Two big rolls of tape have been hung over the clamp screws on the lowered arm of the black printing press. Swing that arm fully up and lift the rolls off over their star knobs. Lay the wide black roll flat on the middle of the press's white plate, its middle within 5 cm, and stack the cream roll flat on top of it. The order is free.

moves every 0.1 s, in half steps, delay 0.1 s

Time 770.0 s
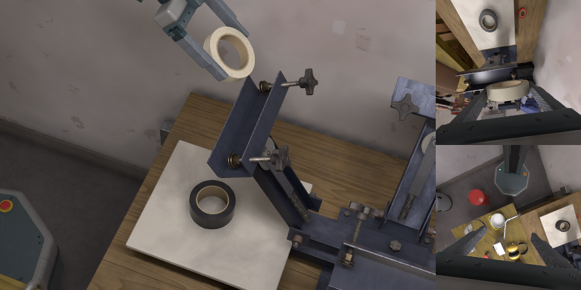C555 R394724376500600500579500562128e317675345 L512738472569568474535500594108e425669561

L453628507493502485500
L472632491493502483500
L485632476492502479500
L497628466491502477500
L502626459491502475500
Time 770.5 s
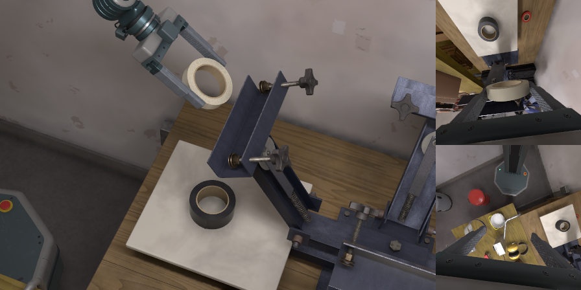C555 R394724376500600500579500562128e317675345 L506766472576558470536500593108e439697569

L504624458489502476500
L504626458489502476500
L504626460489502476500
L507628462491502475500
L505628462491502475500
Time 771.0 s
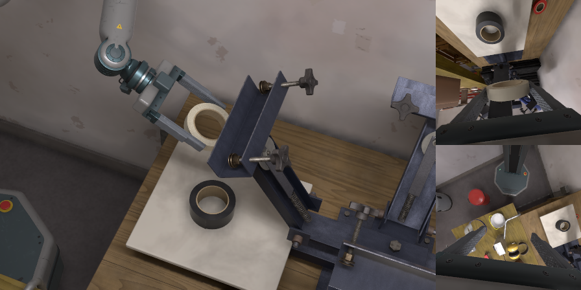C555 R394724376500600500579500562128e316675345 L507793464584542466538501593108e453728562

L505628462491500475500
L505628462491500475500
L505626462491502475500e495666454
L505622464491502477500e483658456
L504616469492502479500e475646456
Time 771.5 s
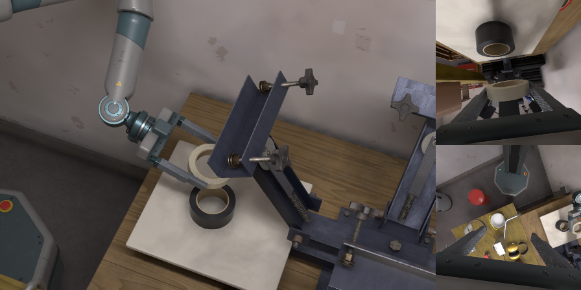C555 R394724376500600500579500562128e316675345 L510820456589525463538500592108e455762552

L503598475493500483500e476618460
L500572482496500489500e481582467
L498548490
L499532496499500496500
L498522498
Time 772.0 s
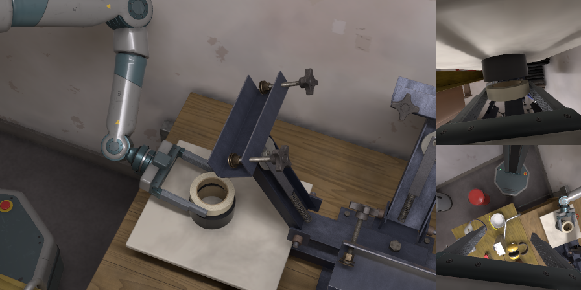C555 R394724376500600500579500562128e317675345 L511838451591515462539500592108e451779546

hold
hold
hold
L496498501500500500520
hold
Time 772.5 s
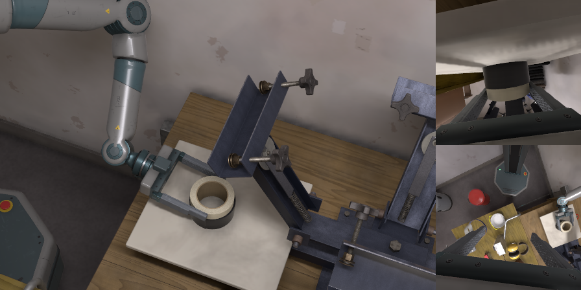C555 R394724376500600500579500562128e317675345 L511840451591514462539500592108e451780545

hold
L498498500
L496496501
L481486508
L462476516
L442464524
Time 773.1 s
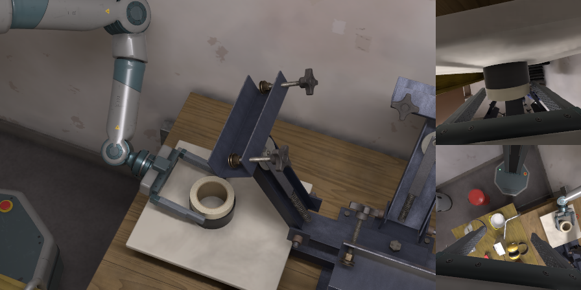C555 R394724376500600500579500562128e317675345 L509839452591514462539500592128e450779547

L427454531
L411444536
L402438540
L409442536
L427452531
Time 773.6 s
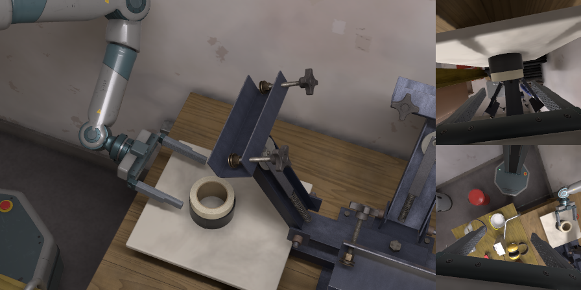C555 R394724376500600500579500562128e317675345 L493830459591514462539500592128e450772553

L453470520
hold
hold
hold
hold
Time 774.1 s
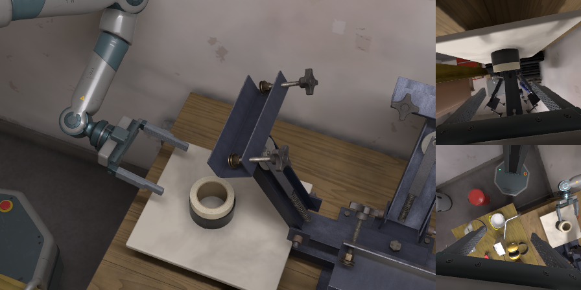C555 R394724376500600500579500562128e317675345 L486825462591514462539500592128e449771555

hold
hold
hold
hold
hold
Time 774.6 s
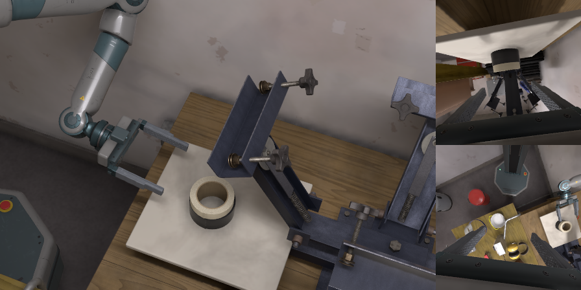C555 R394724376500600500579500562128e317675345 L486825462591514462539500592128e449771555

hold
hold
hold
hold
hold
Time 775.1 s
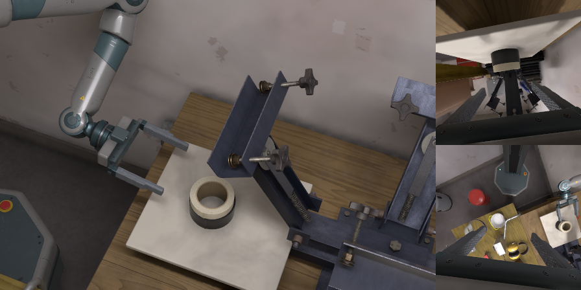C555 R394724376500600500579500562128e317675345 L486825462591514462539500592128e449771555

done
